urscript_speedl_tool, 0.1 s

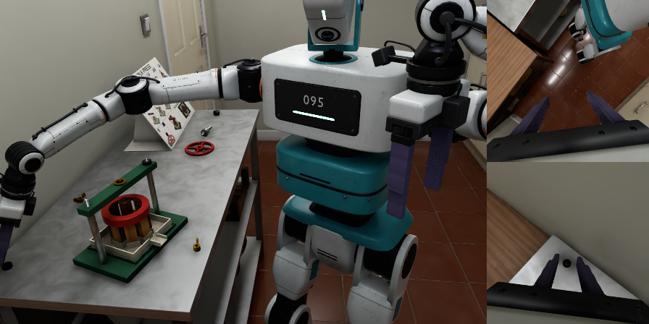R -627 595 744, -44 88 -17, -36 0 93, 44. L 237 337 508, 0 100 0, 77 0 64, 94. Base. Camera 641, -3 46 89, 100 7 0

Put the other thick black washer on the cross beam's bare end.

speedl(in_tool([-0.027, 0.008, 0.057, 0.00, 0.00, 0.00]), a=5) # right
rq_move(168) # right
speedl(in_tool([0.000, 0.000, 0.000, 0.00, 0.00, 0.00]), a=5) # left
rq_move(68) # left
set_base([0.000, 0.000, 0.00])
